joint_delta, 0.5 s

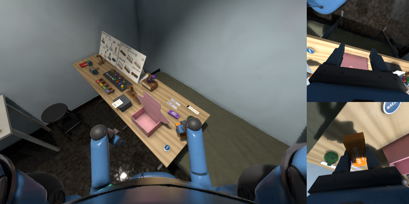R joints 0 -10 123 3 -97 -11, 424 -202 114, 29 6 -96, -21 98 0, 41. L joints 7 -15 132 11 -106 -43, 364 208 133, 20 -17 -97, 64 77 0, 70. Torso joints 736. Base. Head -2 52. Camera 106 -3 854, 61 -2 -79, -3 -100 0

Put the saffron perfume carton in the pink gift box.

R269448565430481740489 L500502498500500500500 B500500500
